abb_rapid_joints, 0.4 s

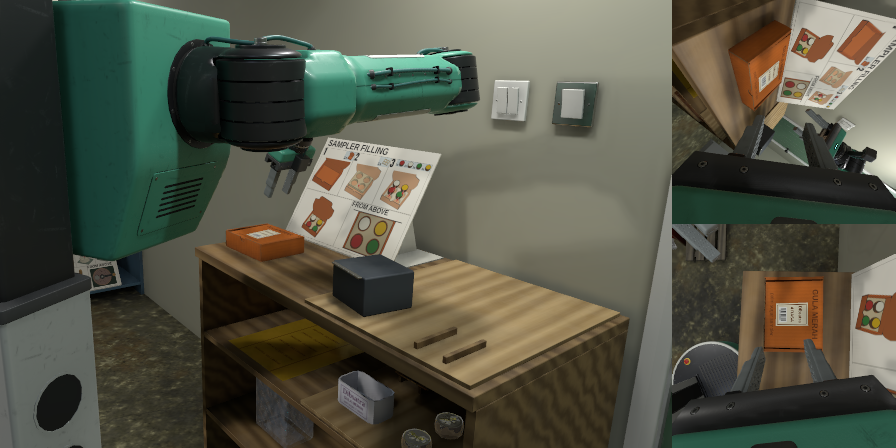R joints 95 26 -102 96 -85 54 -5, 618 11 968, 13 40 -91, 96 -29 1, 51. L joints 17 35 -9 106 -87 67 57, 590 203 950, 33 -87 -36, 41 -21 89, 50. Torso joints 637. Base. Camera -553 -598 1216, 90 35 -24, 37 -93 3
T_ROB_R: MoveAbsJ [95.0,25.8,-102.4,95.7,-85.2,54.2,-4.6], vmax, fine, tool0;
T_ROB_R: g_MoveTo 50.5;
T_ROB_L: MoveAbsJ [17.3,35.3,-9.3,105.5,-87.2,67.1,57.4], vmax, fine, tool0;
T_ROB_L: g_MoveTo 50.1;
Set_torso [637.3];
Set_base [0.0,0.0,0.0];

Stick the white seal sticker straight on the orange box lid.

T_ROB_R: MoveAbsJ [95.3,26.3,-102.1,96.0,-84.8,54.7,-5.0], vmax, fine, tool0;
Set_base [0.1,0.1,0.0];
